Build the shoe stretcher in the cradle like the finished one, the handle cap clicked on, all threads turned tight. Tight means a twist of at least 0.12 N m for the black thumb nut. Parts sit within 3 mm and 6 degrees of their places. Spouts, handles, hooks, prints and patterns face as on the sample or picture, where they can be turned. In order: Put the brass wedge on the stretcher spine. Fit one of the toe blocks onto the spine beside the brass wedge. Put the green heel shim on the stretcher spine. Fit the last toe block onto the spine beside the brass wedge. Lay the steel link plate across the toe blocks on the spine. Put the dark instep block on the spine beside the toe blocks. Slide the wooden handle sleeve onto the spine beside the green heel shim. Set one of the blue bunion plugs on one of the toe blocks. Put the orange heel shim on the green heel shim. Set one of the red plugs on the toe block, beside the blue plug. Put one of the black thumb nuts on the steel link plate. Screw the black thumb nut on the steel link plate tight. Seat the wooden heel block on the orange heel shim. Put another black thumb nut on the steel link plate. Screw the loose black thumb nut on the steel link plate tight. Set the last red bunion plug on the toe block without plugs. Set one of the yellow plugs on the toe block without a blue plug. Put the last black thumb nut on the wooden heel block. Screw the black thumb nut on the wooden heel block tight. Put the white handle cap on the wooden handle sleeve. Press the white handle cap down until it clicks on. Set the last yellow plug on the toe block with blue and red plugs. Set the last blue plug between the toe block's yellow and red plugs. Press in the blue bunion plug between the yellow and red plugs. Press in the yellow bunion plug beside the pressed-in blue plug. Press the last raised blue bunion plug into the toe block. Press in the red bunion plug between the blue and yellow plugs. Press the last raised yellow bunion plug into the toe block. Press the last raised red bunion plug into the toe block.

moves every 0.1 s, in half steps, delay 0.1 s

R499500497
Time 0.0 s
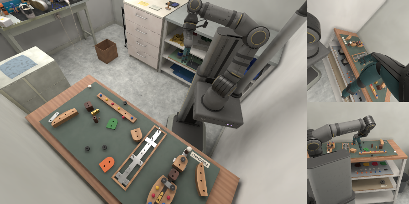C555 R550616411500600500480500402081t513490603i518589604m503590605e622583407

B500498499
B500492496
B500483491
B500473487
R494500499 B500465483
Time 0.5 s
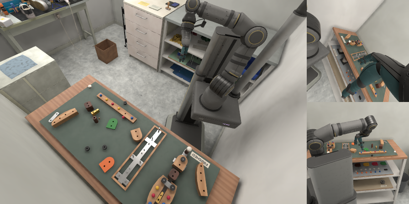C555 R546616413500600500479500402081t513490603i518589604m503590605e619583408

B499458479
B499451476
B499445473
B499440470
B498435468
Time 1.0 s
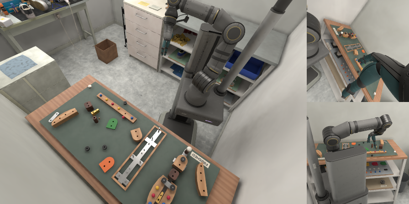C555 R522616425500600500470500405081t513490603i518589604m503590605e597583412

B498432466
B498430465
B498428464
B498428464
B498429465
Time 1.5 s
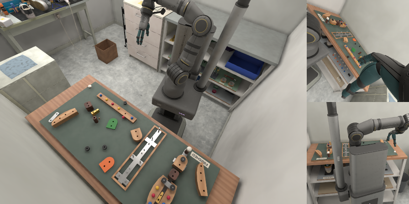C555 R490616445500600500458500409081t513490603i518589604m503590605e564583423

B498431466
B498434467
B498439469
B499444472
B499450475
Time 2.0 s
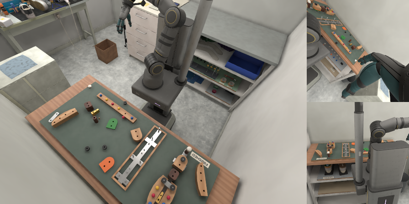C555 R463616469500600500448500415081t513490603i518589604m503590605e532583438

B499456479
B499463482
B500472486
B500481490
B500489495
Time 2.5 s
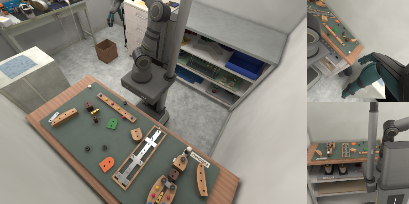C555 R448617483500600500442500419081t513490603i518589604m503590605e514583449

hold
hold
hold
hold
hold
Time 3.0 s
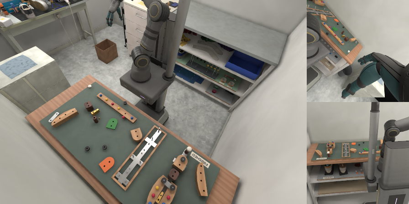C555 R448616484500600500441500419081t513490603i518589604m503590605e512583451

E506501
E527503
E558505
E592509
E619511
E634513
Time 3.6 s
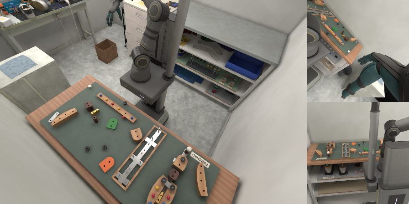C555 R447616484500600500441500419081t513490603i518589604m503590605e512583451

E634513
E619511
E590509
E554505
hold
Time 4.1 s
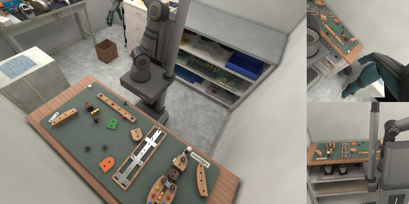C555 R447616484500600500441500419081t513490603i518589604m503590605e512583451

hold
hold
hold
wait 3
R494498494502498499500
R485494488504496500500
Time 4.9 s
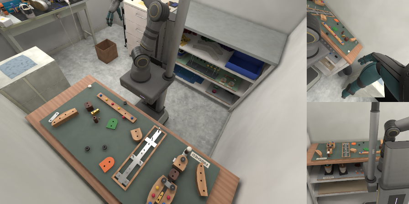C555 R447616484500600500441500419081t513490603i518589604m503590605e512583451

R471492478512490500500e485492488
R456488464516484499500e476488482
R441488450519478497500e466484477
R429492434522474498500e458482472
R417500420526468495500e451482468
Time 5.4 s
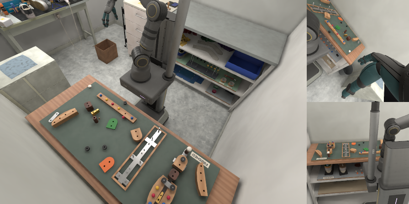C555 R441614479500600509449508414081t513490603i518589604m503590605e508582448

R409510404524462494500e443484468
R404522388523454492500e436486467
R405538376521450491500e432488468
R411556362517446489500e427492468
R420570354510444489500e425498472
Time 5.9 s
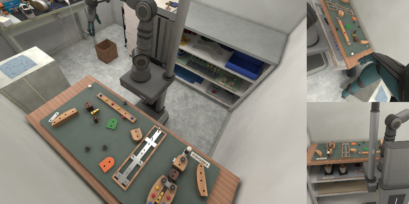C555 R421617458500596528478527406081t513490603i518589604m503590605e495578441

R434582347504442488500
R451588343497442488500
R469588341491444487500e428510487
R487582344484446486500e431514492
R504572352480450487500e438516500
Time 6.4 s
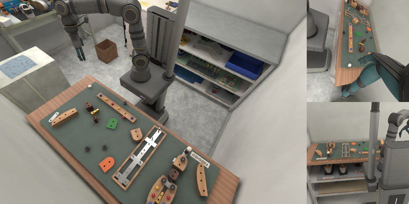C555 R407635424496595530524530408081t513490603i518589604m503590605e477579435

R518560362476454489500e446516501
R526546374475460490500e453516504
R531532389475464490500e458514506
R532520406476470492500e465514508
R528510425480476494500e474512507
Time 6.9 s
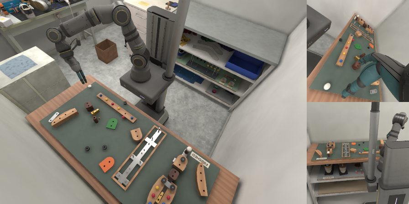C555 R411649391498599511559510420081t513490603i518589604m503590605e463583436

R524504444483484496500e481510507
R515500464488490496500
R508500483492494498500
R503500493
hold
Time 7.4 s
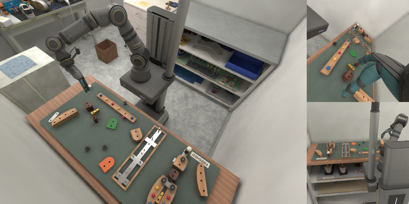C555 R415650380500600500567500426081t513490603i518589604m503590605e460584437

hold
hold
hold
Re489506519
Re477514539
R498500501e468522554
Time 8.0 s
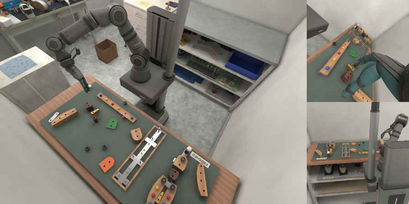C555 R416650380500600500568500426081t513490603i518589604m503590605e460584438

Re463528557
Re460536559
Re456546562
Re451556560
Re449564557
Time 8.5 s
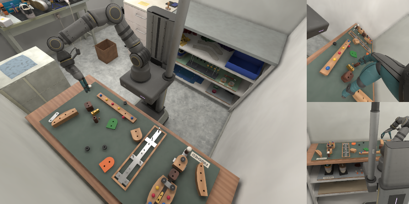C555 R416650380500600500568500426081t513490603i518589604m503590605e452591450

Re449572550
Re449580543
Re448588534
Re450592525
Re452598514
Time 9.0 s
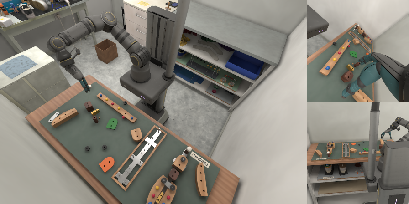C555 R416650380500600500568500426081t513490603i518589604m503590605e440608462

Re456598502
Re459604491
Re463602479
Re474580481
R499500498
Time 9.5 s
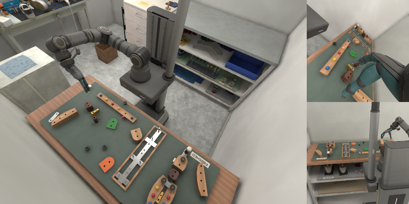C555 R416650380500600500568500426081t513490603i518589604m503590605e430631462

hold
hold
hold
Rt500503501i500497501m500497500
R501500497t500509501i500491501m500491500
R503504493498500501500t500512501i500489501m500488500
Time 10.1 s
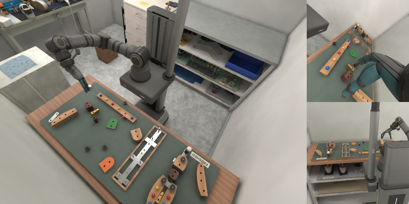C555 R416650380500600500567500426081t513491604i518587605m503588605e429636460

R507508488498500504500t500512500i500488500m500488500
R511514484496500505500t500511500i500490500m500488500
R516518477493500507500t500511500i500489500m500488500
R520526468489500509500t500513500i500489500m500488500
R524530463489500512500t500512500i500489500m500488500e500524504
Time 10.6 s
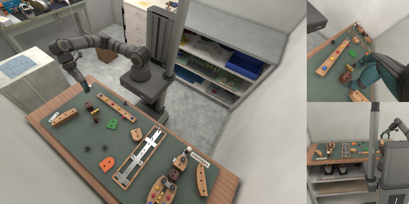C555 R418653377496600496568500426047t513509605i518569606m503569605e429637461

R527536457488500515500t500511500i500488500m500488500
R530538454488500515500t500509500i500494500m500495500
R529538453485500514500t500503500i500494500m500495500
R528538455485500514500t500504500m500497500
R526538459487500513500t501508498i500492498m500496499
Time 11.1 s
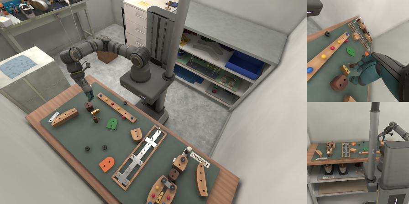C555 R424662365484598486567500426021t513522605i518556606m503556605e428642461

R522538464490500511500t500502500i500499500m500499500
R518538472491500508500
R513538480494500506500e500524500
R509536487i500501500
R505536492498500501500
